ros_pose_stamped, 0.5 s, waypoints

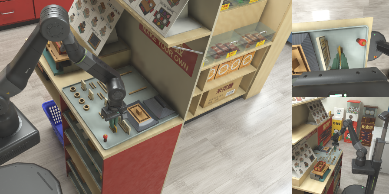R 440 -318 42, 0 0 -100, -99 17 0, 5. Base. Camera -240 -1009 1179, 57 44 -69, 70 -70 12
pose: {position: {x: 0.4395, y: -0.3178, z: 0.0420}, orientation: {x: -0.643, y: 0.766, z: 0.001, w: 0.000}}
gripper: {position: 0.0048}
base: {forward: 0.0000, left: 0.0000, turn_left: 0.000}

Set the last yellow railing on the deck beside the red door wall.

pose: {position: {x: 0.4521, y: -0.1647, z: 0.0960}, orientation: {x: -0.636, y: 0.772, z: -0.002, w: 0.001}}
gripper: {position: 0.0004}
